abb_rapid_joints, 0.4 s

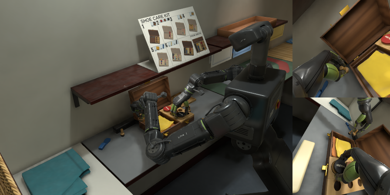R joints 57 45 -68 116 61 -61 13, 434 -80 63, 0 0 -100, 59 81 0, 43, tips 15 17 124, 23 75 125, 6 74 125, -10 43 56, -22 42 51. L joints 51 32 -48 100 37 -70 30, 578 110 111, 16 -7 -98, -92 34 -17, 5, tips 15 -36 124, 24 -57 125, 6 -54 125, -10 -43 56, -22 -42 51. Torso joints 392. Base. Camera -245 1056 913, 56 -68 -48, -79 -60 -6
T_ROB_R: MoveAbsJ [57.5,45.0,-68.4,116.2,60.7,-61.1,13.2], vmax, fine, tool0;
T_ROB_R: g_MoveTo 42.6;
T_ROB_R: Set_thumb [15.1,16.9,124.4];
T_ROB_R: Set_index [23.4,75.0,125.1];
T_ROB_R: Set_middle [6.3,73.8,125.1];
T_ROB_R: Set_ring [-10.0,43.1,55.6];
T_ROB_R: Set_little [-21.7,41.5,51.2];
T_ROB_L: MoveAbsJ [51.3,32.1,-48.0,100.5,37.3,-69.9,29.6], vmax, fine, tool0;
T_ROB_L: g_MoveTo 5.0;
T_ROB_L: Set_thumb [15.2,-35.9,124.2];
T_ROB_L: Set_index [24.1,-57.2,125.2];
T_ROB_L: Set_middle [5.7,-54.5,125.2];
T_ROB_L: Set_ring [-10.3,-42.8,56.1];
T_ROB_L: Set_little [-22.1,-41.9,50.6];
Set_torso [392.0];
Set_base [0.0,0.0,0.0];

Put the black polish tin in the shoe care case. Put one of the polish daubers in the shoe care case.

T_ROB_R: MoveAbsJ [57.0,44.9,-68.7,115.9,60.2,-60.7,13.1], vmax, fine, tool0;
T_ROB_R: g_MoveTo 27.6;
T_ROB_R: Set_thumb [16.0,34.3,121.5];
T_ROB_R: Set_index [22.4,65.9,123.4];
T_ROB_R: Set_middle [6.3,65.7,122.6];
T_ROB_R: Set_ring [-10.1,43.4,55.4];
T_ROB_R: Set_little [-21.2,41.0,52.0];
T_ROB_L: MoveAbsJ [51.3,32.0,-48.0,100.4,37.3,-69.9,29.6], vmax, fine, tool0;
T_ROB_L: g_MoveTo 0.0;
T_ROB_L: Set_thumb [16.5,-46.8,121.0];
T_ROB_L: Set_index [22.5,-50.1,122.6];
T_ROB_L: Set_middle [5.6,-51.1,123.7];
T_ROB_L: Set_ring [-10.6,-42.2,56.0];
T_ROB_L: Set_little [-21.7,-41.9,50.5];
